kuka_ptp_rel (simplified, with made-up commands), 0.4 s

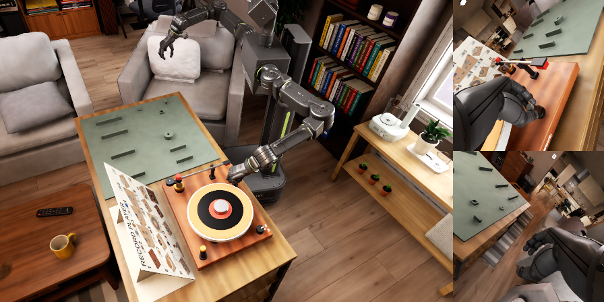R joints 116 70 -111 111 85 -56 23, 522 -283 181, 0 0 -100, 94 34 0, 31, tips 13 18 105, 20 61 105, 6 61 106, -8 34 56, -18 32 50. L joints 78 118 -93 100 119 -46 -44, 306 578 80, 0 0 -100, -98 22 0, 9, tips 13 -27 104, 20 -49 105, 5 -49 104, -8 -36 47, -18 -35 43. Torso joints 644. Base. Camera 556 1308 1067, -18 -66 -73, -98 20 6

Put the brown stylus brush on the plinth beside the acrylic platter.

R: GRIP(30.7)
L: PTP_REL {A1 -0.04, A2 -0.14, A3 -0.06, A4 -0.04, A5 -0.02, A6 0.13, A7 0.06}
L: GRIP(6.3)
L: SET_thumb({thumb_x -1.5, thumb_y 11.6, thumb_z 3.8})
L: SET_index({index_x 1.4, index_y -5.8, index_z 2.5})
L: SET_middle({middle_x 0.1, middle_y -2.5, middle_z 1.5})
